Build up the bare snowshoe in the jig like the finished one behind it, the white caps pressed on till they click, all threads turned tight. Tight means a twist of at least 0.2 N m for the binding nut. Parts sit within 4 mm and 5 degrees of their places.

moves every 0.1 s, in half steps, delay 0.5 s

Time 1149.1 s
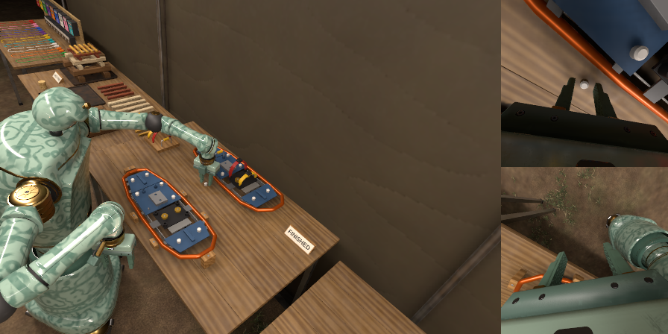C538 R426723391500600500400500498066e379685338 L479751522501600500591499458033e416696558

hold
L500498500500500500467
hold
hold
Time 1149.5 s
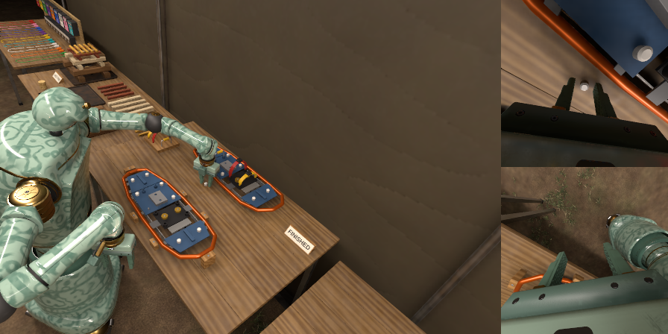C538 R426723391500600500400500498066e379685338 L479751522501600500591499458033e416696558

hold
L497488499
L494472496
L483458485
L468454470
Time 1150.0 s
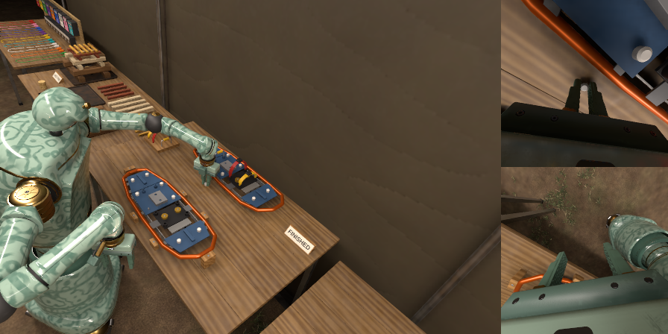C538 R426723391500600500400500498066e379685338 L479751522501600500591499458014e416696558

L453456452
L440460442
L432464435
L431470431
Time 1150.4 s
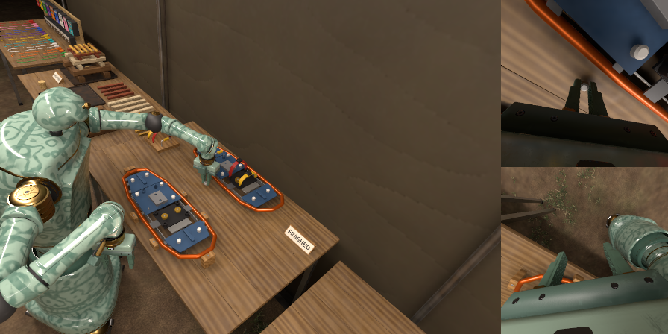C538 R426723391500600500400500498066e379685338 L479747522501600500591499458014e416693559

L430476429
L427482428
L427486428499500503500
L427490428
